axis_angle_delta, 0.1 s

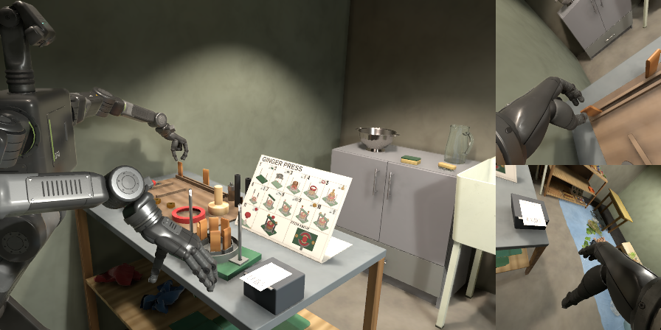R 400 -403 991, 0 0 -100, 99 -17 0, 96, tips 15 -12 123, 21 106 124, 4 106 125, -13 107 122, -28 104 102. L 354 797 916, 0 0 -100, -82 -57 0, 22, tips 15 -28 125, 24 -65 125, 7 -65 125, -10 -41 66, -22 -39 59. Base. Camera 435 -1117 1434, 13 95 -28, 99 -13 1

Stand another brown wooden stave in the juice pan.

right position: 0.0 0.0 0.0; thumb: 0.0 0.0 0.0
left position: 0.0 0.0 -0.4; rotation: -0.61 -0.43 0.67 0.7; gripper: 2.2; thumb: 0.0 0.0 0.0; index: 0.0 0.0 0.0; middle: 0.0 0.0 0.0; ring: 0.0 0.0 0.0; little: 0.0 0.0 0.0
base: 0.0 0.0 0.0
